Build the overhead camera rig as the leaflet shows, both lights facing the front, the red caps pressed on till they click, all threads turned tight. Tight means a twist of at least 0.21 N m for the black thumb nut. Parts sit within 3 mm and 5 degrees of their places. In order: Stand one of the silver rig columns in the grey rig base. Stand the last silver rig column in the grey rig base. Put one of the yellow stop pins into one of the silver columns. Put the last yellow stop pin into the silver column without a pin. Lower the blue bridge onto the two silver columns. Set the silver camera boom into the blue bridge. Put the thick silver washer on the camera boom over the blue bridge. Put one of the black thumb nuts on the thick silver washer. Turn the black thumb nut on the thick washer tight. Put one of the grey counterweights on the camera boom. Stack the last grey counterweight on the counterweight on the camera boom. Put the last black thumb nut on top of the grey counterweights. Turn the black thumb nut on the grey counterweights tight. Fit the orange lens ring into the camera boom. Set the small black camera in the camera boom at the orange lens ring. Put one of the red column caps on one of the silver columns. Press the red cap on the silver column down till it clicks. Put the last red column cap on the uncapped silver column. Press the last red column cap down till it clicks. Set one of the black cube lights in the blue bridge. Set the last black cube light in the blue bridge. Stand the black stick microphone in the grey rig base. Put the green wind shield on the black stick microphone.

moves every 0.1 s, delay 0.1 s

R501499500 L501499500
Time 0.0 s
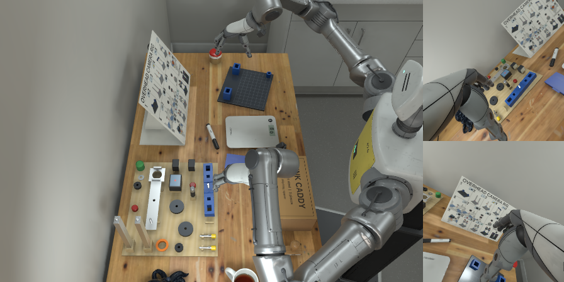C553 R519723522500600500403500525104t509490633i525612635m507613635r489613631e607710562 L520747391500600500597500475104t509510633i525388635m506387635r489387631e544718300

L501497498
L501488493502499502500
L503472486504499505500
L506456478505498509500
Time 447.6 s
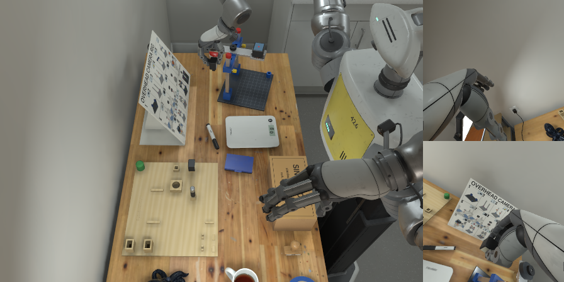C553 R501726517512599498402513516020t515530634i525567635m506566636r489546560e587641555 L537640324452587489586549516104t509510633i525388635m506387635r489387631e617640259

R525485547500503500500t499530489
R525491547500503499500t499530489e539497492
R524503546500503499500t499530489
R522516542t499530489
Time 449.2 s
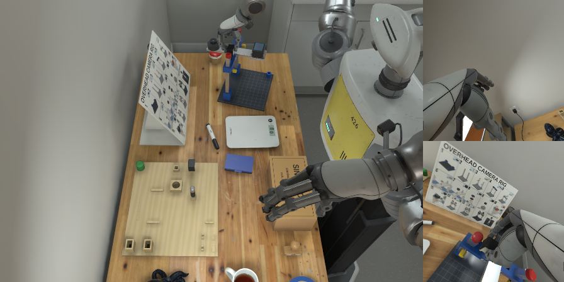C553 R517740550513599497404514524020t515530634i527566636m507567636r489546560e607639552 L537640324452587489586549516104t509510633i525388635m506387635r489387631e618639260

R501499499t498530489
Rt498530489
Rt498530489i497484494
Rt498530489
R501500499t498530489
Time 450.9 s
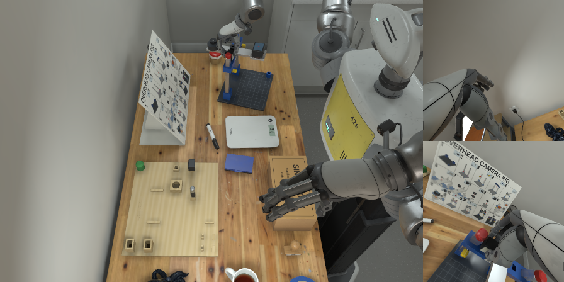C553 R517747549513599497404514524020t515530634i527566636m507566636r489546560e602640553 L537640324452587489586549516104t509510633i525388635m506387635r489387631e618639260

R501499500t498531489m500485493
Rt498531489
Rt498531488
R501499499t498531488m498486493
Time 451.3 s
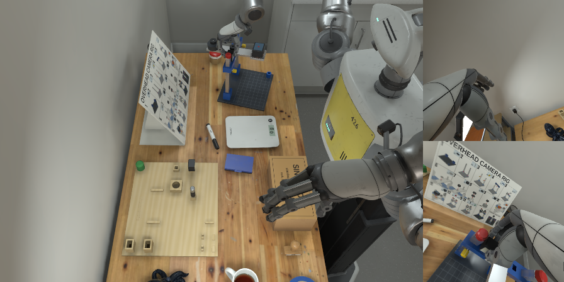C553 R517747549513599497404514524020t515530634i527566636m508566636r489546560e602640553 L537640324452587489586549516104t509510633i525388635m506387635r489387631e618640260

Rt498531489
Rt498531488
Rt498525492i497488496m499488495
Rt499510498i499495499m500495499
Rt500499500i501500500m501500500
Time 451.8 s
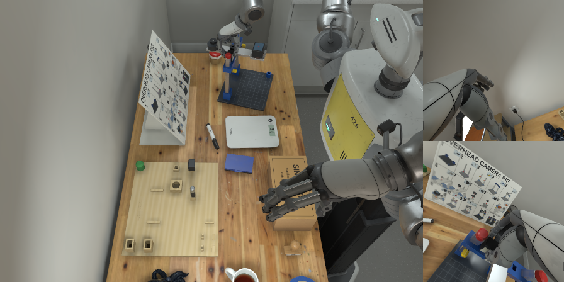C553 R517747549513599497404514524020t515530634i527566636m507566636r489546560e602640553 L537640324452587489586549516104t509510633i525388635m506387635r489387631e618640260

Ri500501500m500501500
hold
Rt500500499i500501500m500501500
Rt500499500i500503500m500503500
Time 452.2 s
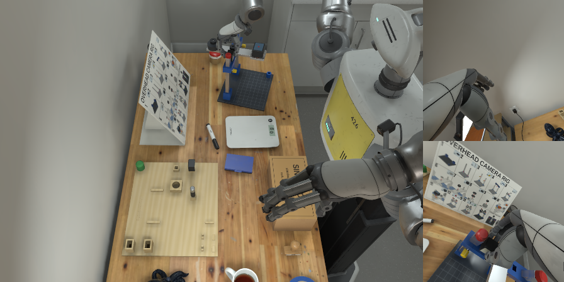C553 R517747549513599497404514524025t515527634i527567636m508568636r489546560e602640553 L537640324452587489586549516104t509510633i525388635m506387635r489387631e618639260

Rt499495499i500508499m500509499r500499503
Rt499492500i499511499m499511499r500499506
Rt499491500i499512500m499511500r500499506
Rt498491500i499511500m499510500r500499506
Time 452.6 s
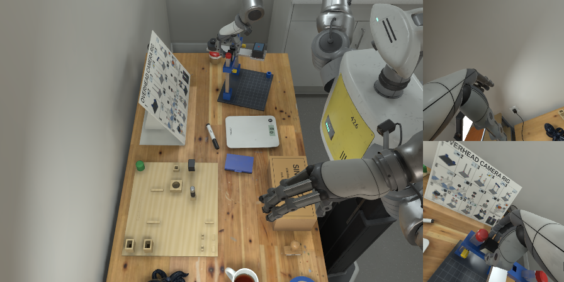C553 R517747549513599497404514524036t514523633i527574635m508576635r489545563e602640553 L537640324452587489586549516104t509510633i525388635m506387635r489387631e618639260

Ri500508500m500507500r500499505
Rt500498500r500499504
Ri500502500m500502500r500499503
R502498499
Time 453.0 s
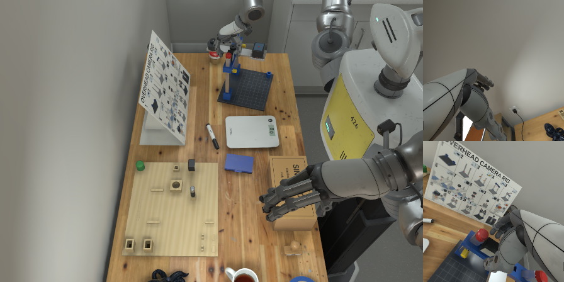C553 R517747549513599497404514524055t513514634i526586635m507586635r489544570e602640553 L537640324452587489586549516104t509510633i525388635m506387635r489387631e618639260

R502489499
R501478499500501500500
R500471497500506500500
R498470493500513500500
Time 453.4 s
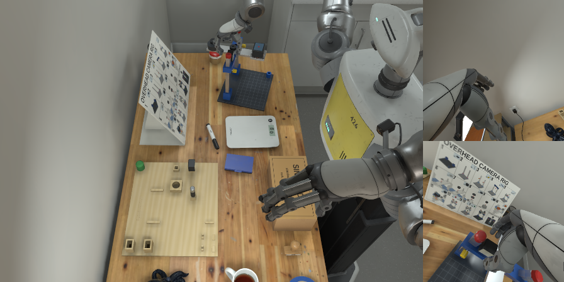C553 R517742549513599497404514525055t513515634i526586635m507586635r489543571e605639552 L537640324452587489586549516104t509510633i525388635m506387635r489387631e618639260

R496476486500517500500
R493482479500518500500
R491489475500519500500e486504504
R491495473500519500500
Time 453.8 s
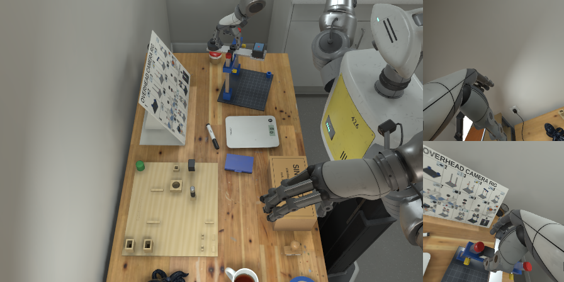C553 R515732544512599494412513545055t513515634i526586635m507586635r489543571e606636551 L537640323452587488586549516104t509510633i525388635m506387635r489387631e618639260

R491500472500519500500
R492503472500519500500
R491505471501519500500
R491506471501519499500
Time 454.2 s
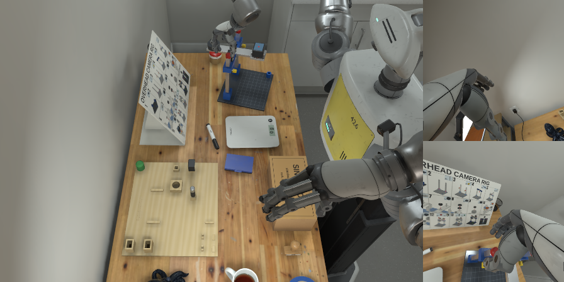C553 R511732532509599491428513568055t513515634i526586635m507586635r489543571e595639554 L537640324452587489586549516104t509510633i525388635m506387635r489387631e619639260

R491507471500519499500
R492508472500519500500
R492509472501519500500
R492510473501519499500
